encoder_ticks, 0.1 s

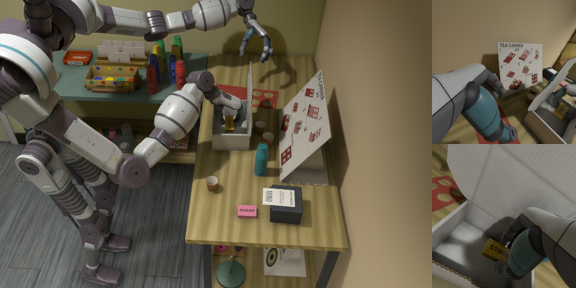R joints 47 -1 -57 93 0 -90 52, 631 228 92, 1 0 -100, 99 10 1, 33, tips 21 29 153, 30 81 155, 6 82 154. L joints 49 48 -6 55 97 -89 -21, 700 557 213, -22 -67 -71, -95 31 0, 78, tips 22 -9 153, 30 -107 155, 6 -107 154. Torso joints 546. Base. Camera 737 -1114 1279, -9 71 -70, 99 12 0
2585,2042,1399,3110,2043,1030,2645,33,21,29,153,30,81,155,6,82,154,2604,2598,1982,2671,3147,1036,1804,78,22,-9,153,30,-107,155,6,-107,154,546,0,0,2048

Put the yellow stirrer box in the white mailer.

2571,2050,1382,3081,2034,1073,2662,18,22,39,151,30,74,153,6,79,153,2603,2598,1982,2669,3147,1036,1803,78,22,-8,153,30,-107,155,6,-107,154,547,0,0,2048
